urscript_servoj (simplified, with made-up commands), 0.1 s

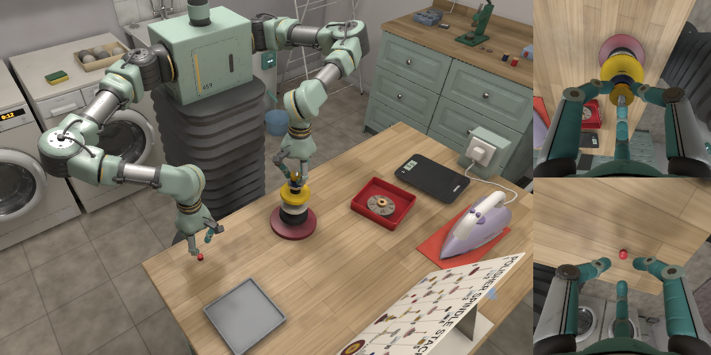R joints 86 57 -106 113 -125 87 -48, 435 -302 75, 0 0 -100, -16 -99 0, 37, tips 0 -27 147, 23 13 147, -23 13 147. L joints 104 12 -107 92 -103 91 -88, 493 5 205, 0 0 -100, -74 -67 0, 27, tips 0 21 145, 20 -10 145, -19 -11 145. Torso joints 476. Base. Camera 1085 -547 941, -59 44 -68, 60 80 0
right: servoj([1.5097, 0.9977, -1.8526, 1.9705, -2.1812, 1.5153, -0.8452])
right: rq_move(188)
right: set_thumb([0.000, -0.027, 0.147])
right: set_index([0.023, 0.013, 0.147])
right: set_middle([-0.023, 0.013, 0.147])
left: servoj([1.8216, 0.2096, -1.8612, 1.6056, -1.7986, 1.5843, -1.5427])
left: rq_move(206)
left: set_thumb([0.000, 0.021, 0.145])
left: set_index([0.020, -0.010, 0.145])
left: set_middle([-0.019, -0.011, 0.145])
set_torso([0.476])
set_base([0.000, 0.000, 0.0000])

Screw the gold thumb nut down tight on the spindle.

right: set_middle([-0.023, 0.014, 0.147])
left: servoj([1.8485, 0.2011, -1.8963, 1.6032, -1.7551, 1.5503, -2.1726])
left: rq_move(233)
left: set_thumb([0.000, -0.002, 0.131])
left: set_index([-0.012, 0.008, 0.122])
left: set_middle([0.013, 0.005, 0.123])
set_base([0.000, 0.000, -0.0002])
